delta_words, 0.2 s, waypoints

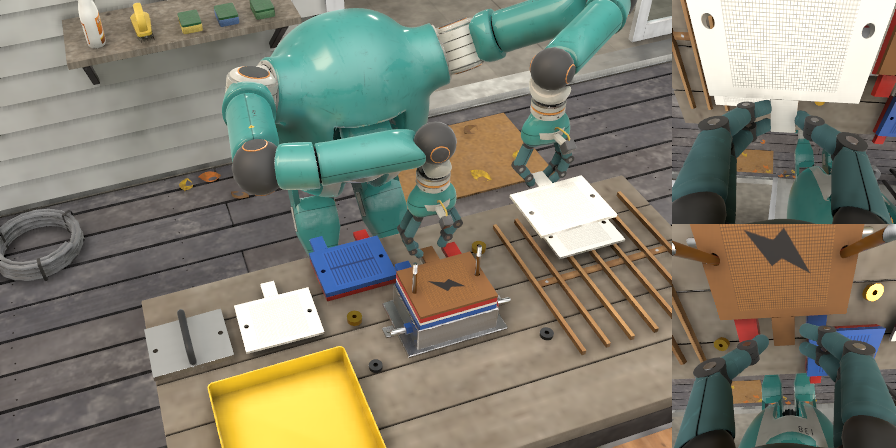R 124 1024 1049, -1 100 -1, -95 -1 -31, 34, tips 0 -26 145, 12 25 146, -12 25 147. L 339 948 1141, 3 100 -2, -95 3 -31, 21, tips 0 19 145, 12 -19 146, -12 -19 146. Base. Camera 1146, -3 68 74, 100 5 0

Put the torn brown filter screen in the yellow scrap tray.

R right 1 down 17 tipaway 0 open 1t500500500i500500501m500500500 L right 0 close 15t500469485i500527487m500526488 B500500500
